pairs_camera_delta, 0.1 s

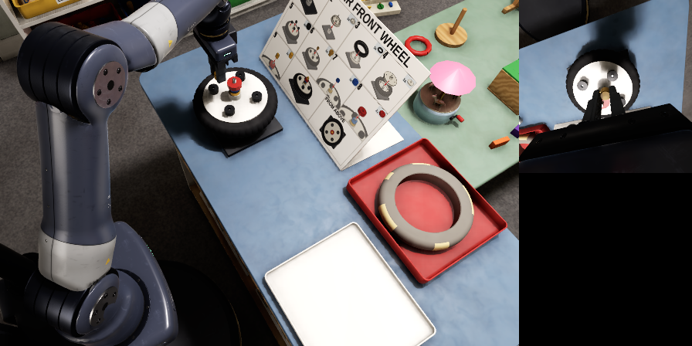R -93 -225 891, -1 48 88, -51 -76 41, 17. Base. Camera 843, 0 -47 -88

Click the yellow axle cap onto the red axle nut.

position x=+28 y=-5 z=-6 rotation rx=+0.0 ry=+0.2 rz=-0.1 grip=-17 | base forward=+0 left=+0 turn_left=+0.0
